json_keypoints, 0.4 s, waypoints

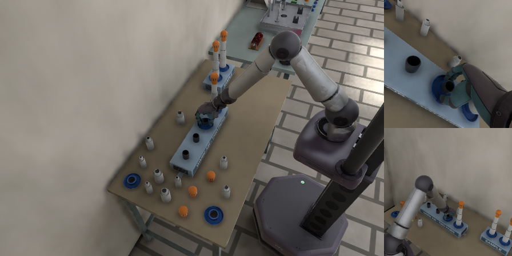R 593 174 834, -1 2 -100, 96 27 -1, 39, tips 15 18 124, 24 72 125, 6 73 125, -10 42 56, -22 42 51. Base. Camera 15 886 1884, 44 -47 -77, -77 -64 -6
{"arm": {"points": [594.9, 172.0, 953.7, 564.9, 166.1, 833.9, 622.1, 182.1, 833.5], "thumb": [14.6, 18.2, 124.4], "index": [24.5, 72.2, 125.5], "middle": [5.9, 73.1, 125.3], "ring": [-9.7, 42.3, 56.3], "little": [-21.8, 41.5, 51.0]}, "base": [0.0, 0.0, 0.000]}

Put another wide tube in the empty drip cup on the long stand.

{"arm": {"points": [618.9, 175.6, 998.2, 575.8, 166.1, 878.5, 659.2, 189.4, 877.9], "thumb": [14.8, 6.3, 124.5], "index": [23.5, 86.5, 125.6], "middle": [5.8, 86.9, 125.5], "ring": [-9.7, 41.7, 61.8], "little": [-20.8, 39.5, 56.0]}}
